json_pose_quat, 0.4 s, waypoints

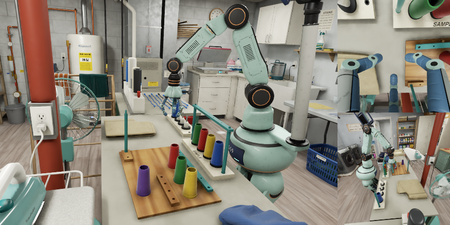R 357 -166 176, -1 0 -100, 49 87 -1, 54, tips 0 -35 146, 31 17 146, -30 18 146. Base. Camera 683 919 525, -26 -92 -29, -97 25 5
{"arm": {"position": [0.357, -0.166, 0.176], "rotation": [0.003, -0.254, -0.967, 0.002], "gripper": 0.054, "thumb": [0.000, -0.035, 0.146], "index": [0.031, 0.017, 0.146], "middle": [-0.030, 0.018, 0.146]}, "base": [0.000, 0.000, 0.000]}

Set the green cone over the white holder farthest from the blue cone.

{"arm": {"position": [0.401, -0.026, 0.177], "rotation": [0.001, -0.250, -0.968, -0.001], "middle": [-0.031, 0.018, 0.146]}}
